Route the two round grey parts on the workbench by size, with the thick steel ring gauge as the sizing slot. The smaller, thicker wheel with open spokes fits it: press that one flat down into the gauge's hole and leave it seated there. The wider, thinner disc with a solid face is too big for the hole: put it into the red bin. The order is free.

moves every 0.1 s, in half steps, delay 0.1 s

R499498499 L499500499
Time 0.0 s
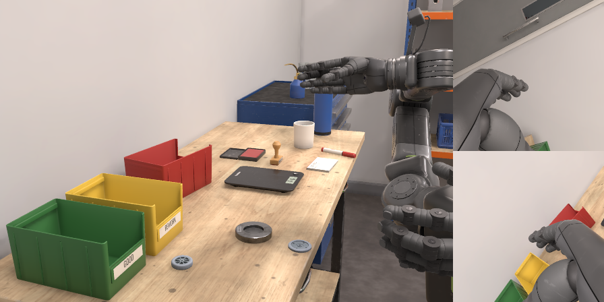C517 R543536487403512478478503598096t515488623i521606624m504606625r487607622l472604602e612559542 L549549366427487567568483571096t515512623i521394624m504394625r487393622l472396602e590612304

Rm500498500
Ri498500500m500481499r500489501l500498501
Ri496500500m500456485r500458494l502476507
Ri495500500m502446462r502437467l506446496
Rm502461457r503452448l507440467
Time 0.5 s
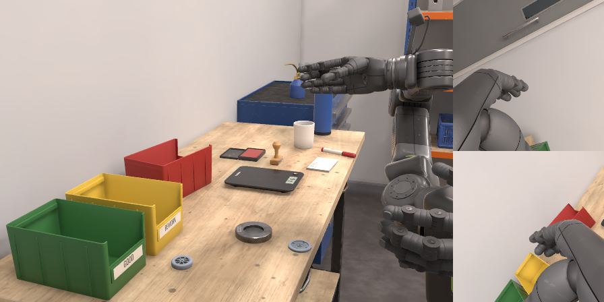C517 R543536487403512478478503598091t515488623i519605624m504582622r487588622l472596606e612559542 L549550366427487567568483571096t515512623i521394624m504394625r487393622l472396602e590612304

Ri498500500m502484471l504464455
Rl501491467
Rm500499494l500501488
Ri500499500m500500495r500500495l501501494
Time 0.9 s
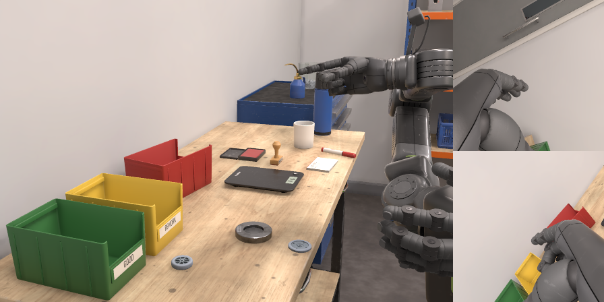C517 R543536487403512478478503598071t515488623i515605624m506543579r490540571l478538566e612559542 L549550366427487567568483571096t515512623i521394624m504394625r487393622l472396602e590612304

R496508501499504496500t500506502i500494502
R490520504497510489500t500511501i500489501
R485536507496516479500t500511501i500485498
R480548512494518475500t500510499i500489495
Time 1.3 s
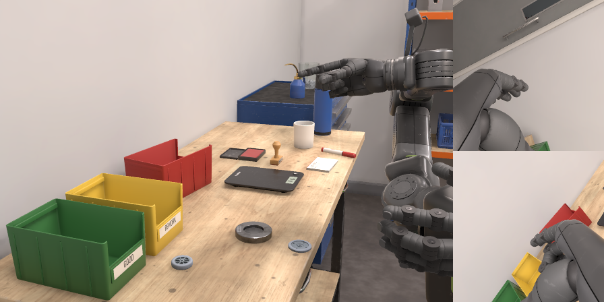C517 R542538488403515481481505598062t515494625i515598626m506543574r490540566l479539560e612558541 L549550366427487567568483571096t515512623i521394624m504394625r487393622l472396602e590612304

R478558514491520472500t500509495i500496497
R473560516491522472500t500505497i500498497
R473560516491524469500t500503498i500498500
R475558514493524468500t500506503i500492499m500500499r500501499l500500499
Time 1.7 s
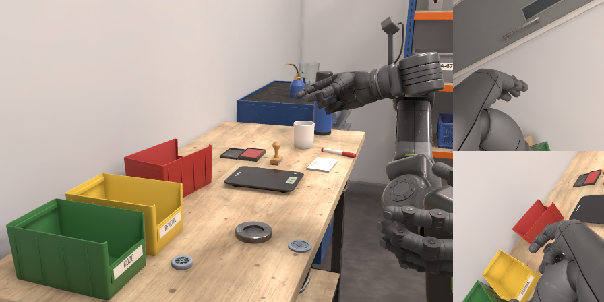C517 R538549491405531492496512599044t515506621i515587621m506543574r490540566l479539560e612553538 L549550366427487567568483571096t515512623i521394624m504394625r487393622l472396602e590612304

R475558514493524468500t500499501i500500499m500500501r500501500l499500500
R473558516491524469500t500501498i500501500m500500501l500500501
R473558516491524469500t500507500i500495500m500500498r500500499l500500499
R473558516490524468500t501516499i501485498m500500497r500500497l501500497
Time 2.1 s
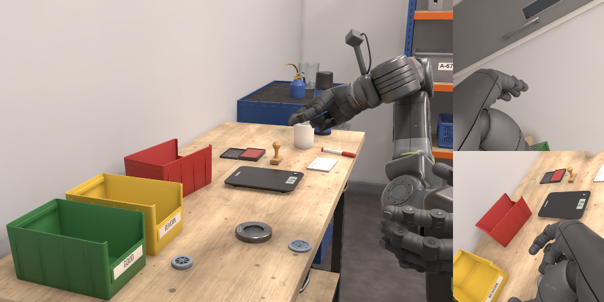C517 R533561495414551505515516598041t516508622i515585620m506543575r490541566l478539560e608546533 L549550366427487567568483571096t515512623i521394624m504394625r487393622l472396602e590612304

R473558516491524469500t498497498i499503499m500500501r500499500l501500500
R475558517491524469500t497492496i499510499m500500502r500500502l500500501
R473560519491524469500
R473560519490524468500t499496499l500500501
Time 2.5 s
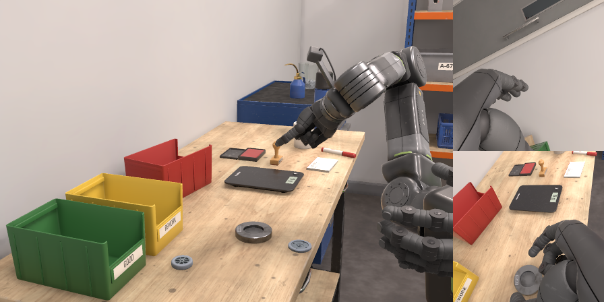C517 R529574499428568514534517592037t514511620i515583620m506543574r490540565l479539559e599540529 L549550366427487567568483571096t515512623i521394624m504394625r487393622l472396602e590612304

R476560516491522469500
R485560513491520466500
R497562511490516468500
R510562507488512466500t502500499
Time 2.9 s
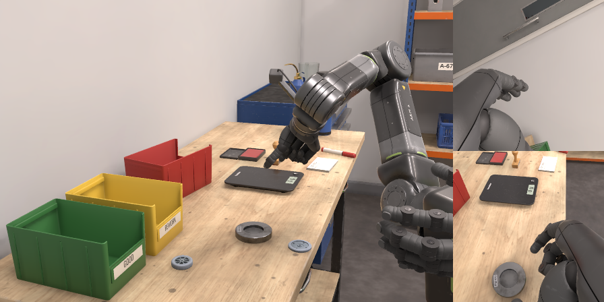C517 R525587502448583519551513585043t513507619i515587619m506543574r490540566l479539560e588538527 L548550366427487567568483571096t515512623i521394624m504394625r487393622l472396602e590612304

R525564503485506466500
R538564498484502465500
R541564495484500465500
R535564495485500466500
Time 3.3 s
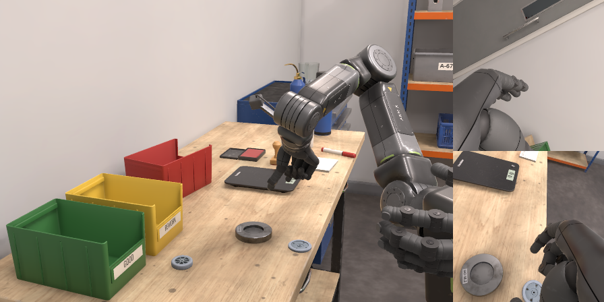C517 R530600503469594513558508581043t515507618i515587619m506543574r490540566l479539560e581541530 L548550366427487567568483571096t515512623i521394624m504394625r487393622l472396602e590612304

R524562498487500468500e473514507 L501498499
R514558500488500472500e477500495
R506548500490500476500e476496490
R501540499491500480500e473506499
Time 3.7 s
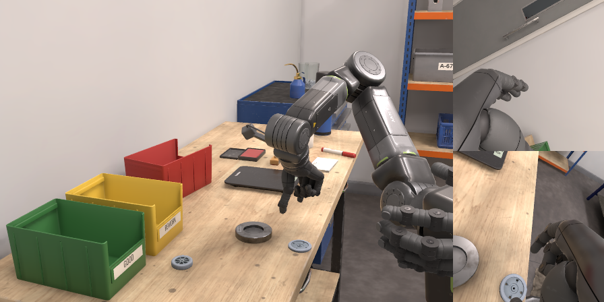C517 R536613502490599505559502580043t515507618i515587619m506543574r490540566l479539560e576544531 L548550366427487567568483571096t515512623i521394624m504394625r487393622l472396602e590612304

R500526500493500487500e479510502
Re489508503
hold
hold
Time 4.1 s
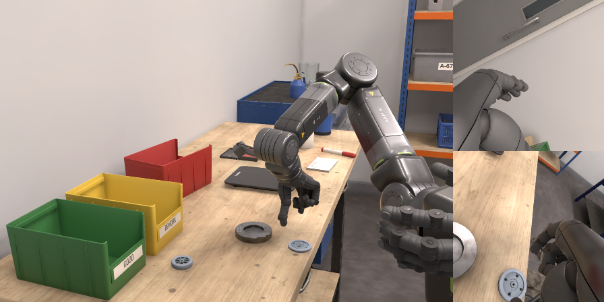C517 R536619502500600500560500580043t515507618i515587619m506543574r490540566l479539560e572545531 L548549366427487567568483571096t515512623i521394624m504394625r487393622l472396602e590612304

hold
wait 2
R501496499
hold
hold
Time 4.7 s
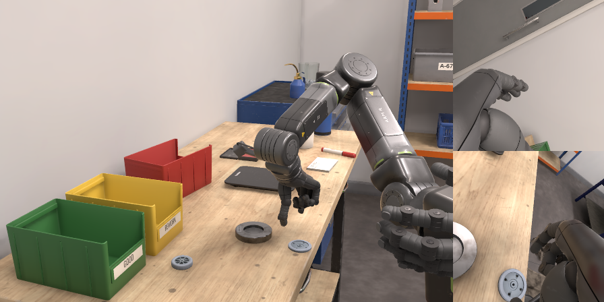C517 R536619502500600500559500580043t515507618i515587619m506543574r490540566l479539560e572545532 L548550366427487567568483571096t515512623i521394624m504394625r487393622l472396602e590612304

hold
R508518494
R514540491
R520554488
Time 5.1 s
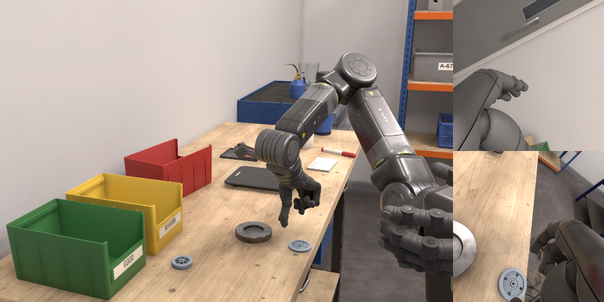C517 R537620502500600500559500580043t515507618i515587619m506543574r490540566l479539560e572545532 L549549366427487567568483571096t515512623i521394624m504394625r487393622l472396602e590612304

R518554490
R514550494
R510544496
R506536497
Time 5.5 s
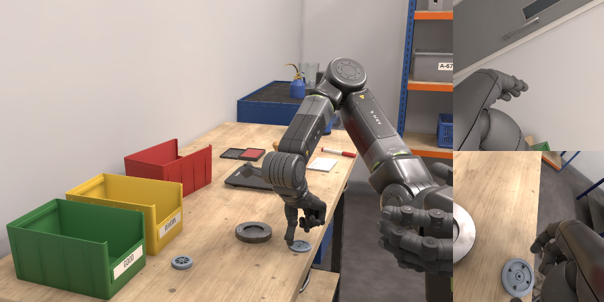C517 R540631500500600500559500580043t515507618i515587619m506543574r490540566l479539560e567548532 L548550366427487567568483571096t515512623i521394624m504394625r487393622l472396602e590612304

R503526497
R501514499
hold
hold
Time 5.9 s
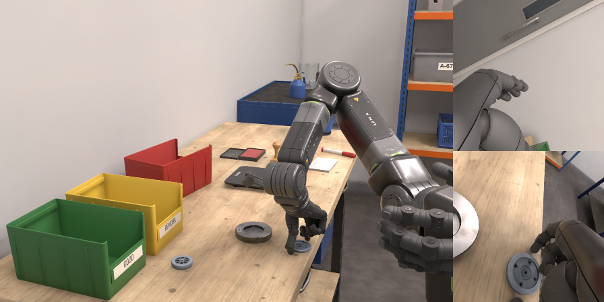C517 R540635500500600500560500580043t515508618i515587619m506543574r490540566l479539560e564550533 L549549366427487567568483571096t515512623i521394624m504394625r487393622l472396602e590612304

Ri500499501
hold
R500508500t500504494i500494493
R500514500t500505493
R501516501t500505493i500495493
R503514500t501505494i501496494
